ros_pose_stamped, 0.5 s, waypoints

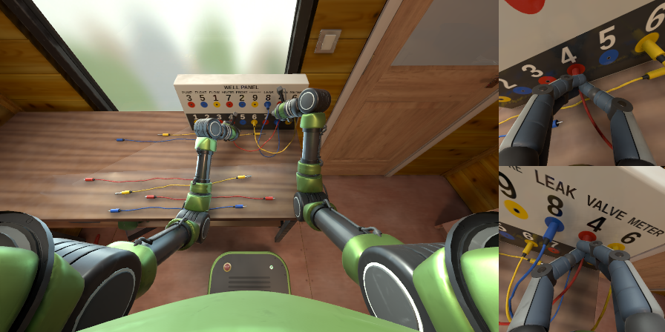R 718 -136 174, 83 0 -56, 25 -89 38, 0, tips 0 -3 143, 12 1 144, -12 10 147. L 715 86 68, 84 0 -54, -24 -89 -38, 0, tips 0 4 144, 12 -2 144, -12 -10 147. Base. Head 0 56. Camera 99 -1 639, 56 0 -83, 0 -100 0
right_pose: {position: {x: 0.7180, y: -0.1365, z: 0.1741}, orientation: {x: 0.857, y: 0.207, z: 0.459, w: 0.110}}
right_gripper: {position: 0.0000}
right_thumb: {thumb_x: 0.0000, thumb_y: -0.0034, thumb_z: 0.1433}
right_index: {index_x: 0.0115, index_y: 0.0010, index_z: 0.1442}
right_middle: {middle_x: -0.0115, middle_y: 0.0101, middle_z: 0.1474}
left_pose: {position: {x: 0.7150, y: 0.0864, z: 0.0677}, orientation: {x: -0.854, y: 0.203, z: -0.465, w: 0.113}}
left_gripper: {position: 0.0000}
left_thumb: {thumb_x: 0.0000, thumb_y: 0.0044, thumb_z: 0.1439}
left_index: {index_x: 0.0115, index_y: -0.0024, index_z: 0.1443}
left_middle: {middle_x: -0.0115, middle_y: -0.0096, middle_z: 0.1474}
base: {forward: 0.0000, left: 0.0000, turn_left: 0.000}
head: {pan: 0.001, tilt: 0.981}

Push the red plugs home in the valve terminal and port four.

right_pose: {position: {x: 0.7173, y: -0.1361, z: 0.1718}, orientation: {x: 0.853, y: 0.209, z: 0.466, w: 0.110}}
right_thumb: {thumb_x: 0.0000, thumb_y: 0.0149, thumb_z: 0.1331}
right_index: {index_x: 0.0115, index_y: -0.0096, index_z: 0.1386}
right_middle: {middle_x: -0.0115, middle_y: -0.0102, middle_z: 0.1375}
left_pose: {position: {x: 0.7174, y: 0.0861, z: 0.0664}, orientation: {x: -0.855, y: 0.204, z: -0.464, w: 0.113}}
left_thumb: {thumb_x: 0.0000, thumb_y: -0.0138, thumb_z: 0.1331}
left_index: {index_x: 0.0115, index_y: 0.0089, index_z: 0.1382}
left_middle: {middle_x: -0.0115, middle_y: 0.0105, middle_z: 0.1378}
base: {forward: 0.0010, left: 0.0000, turn_left: 0.001}
